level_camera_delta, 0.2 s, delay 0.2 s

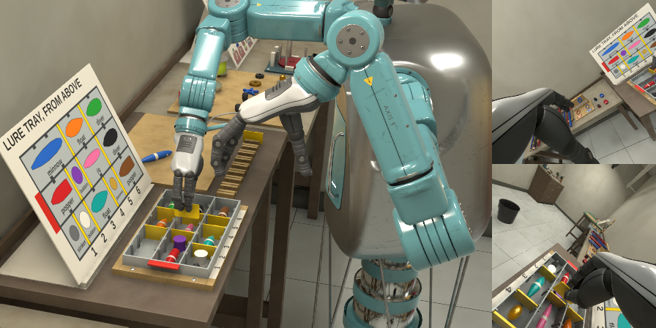R -76 807 1411, -1 100 -8, -22 -8 -97, 0, tips 15 40 124, 21 52 125, 5 53 125. L 50 511 1007, 0 100 0, 100 0 -1, 96, tips 15 12 123, 21 -106 124, 4 -106 125. Base. Camera 900, 2 45 89, 100 -5 0

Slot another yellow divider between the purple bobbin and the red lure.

R485517457500500501500t501511496i499493497m500497498 L500500500500500500500 B500500500
